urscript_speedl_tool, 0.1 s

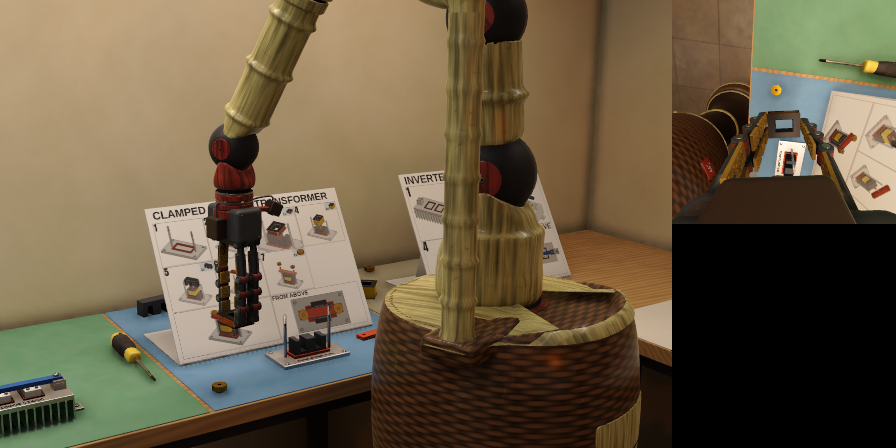R -172 486 1453, -2 100 -1, -66 0 75, 51. Base. Camera 1420, 0 23 97, 100 0 0

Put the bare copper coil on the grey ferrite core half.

speedl(in_tool([-0.268, 0.027, -0.019, 0.01, -0.03, 0.37]), a=5)
rq_move(165)
set_base([0.000, 0.000, 0.00])
